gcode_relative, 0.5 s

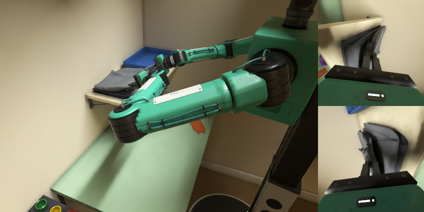R 711 -91 432, 82 35 -44, -45 -7 -89, 9. L 675 101 432, 89 -10 -45, 45 8 89, 8. Base. Camera 63 836 953, 43 -71 -56, -85 -53 2

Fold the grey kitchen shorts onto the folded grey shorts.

T1 G91 G1 X-16.8 Y-3.1 Z-18.1 A0.5 B-2.3 C0.0 S5.0
T2 G91 G1 X-16.7 Y-2.7 Z-17.3 A0.4 B-2.2 C0.0 S4.1
